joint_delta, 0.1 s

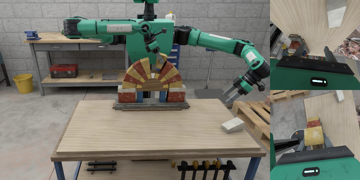R joints 106 30 -89 125 104 -60 7, 404 41 323, 0 49 -87, 100 -1 0, 52. L joints 74 62 -76 81 -60 85 95, 605 369 176, -13 -60 -79, 98 -21 0, 70. Torso joints 643. Base. Camera 1513 -155 661, -90 4 -43, 4 100 0

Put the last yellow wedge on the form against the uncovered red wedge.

R499500500499501500499490 L438519523432572419498500 B500500500
